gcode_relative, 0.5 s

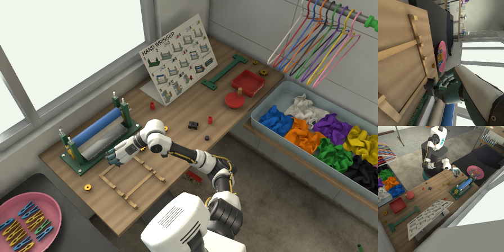R 572 -312 97, 71 -6 -70, 11 99 2, 12, tips 21 40 124, 22 62 124, 4 74 125, -13 74 122, -27 76 109. Base. Camera -35 236 1255, 28 -56 -78, -89 -45 0

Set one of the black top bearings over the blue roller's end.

G91 G1 X82.9 Y8.6 Z89.5 A2.2 B-2.3 C-1.3 S0.0
